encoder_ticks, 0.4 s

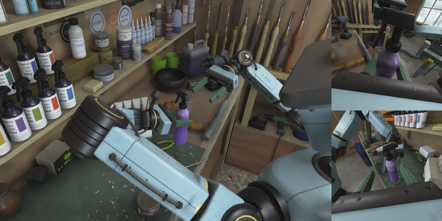R joints 75 8 -44 70 -64 83 -51, 464 86 331, -35 87 -35, 93 37 0, 70. L joints -41 135 17 108 -139 -50 52, 447 158 255, 15 -95 -26, -99 -15 -2, 47. Torso joints 345. Camera -180 457 780, 76 -28 -58, -32 -95 3
2896,2137,1549,2845,1315,2992,1467,70,1583,3585,2237,3275,467,1484,2634,47,345

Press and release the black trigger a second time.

2872,2211,1574,2931,1344,3012,1498,70,1706,3457,2074,3297,450,1540,2620,38,345
